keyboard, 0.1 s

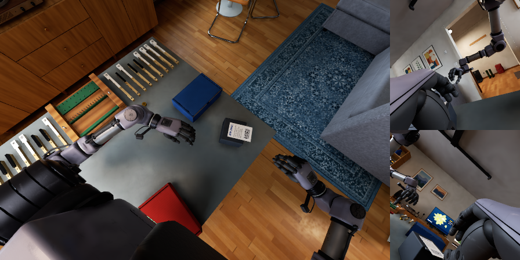R 344 621 66, -55 58 61, -39 -82 43, 23, tips 15 28 124, 22 66 125, 5 66 125, -11 40 66, -27 38 60. L -47 628 154, 53 78 -33, -79 60 16, 65, tips 15 -7 124, 24 -87 126, 5 -87 126, -14 -87 121, -36 -87 109. Base. Camera 1523, 0 95 32, 100 0 0

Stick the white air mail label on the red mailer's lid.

L> x1 B 7 -1 0.1
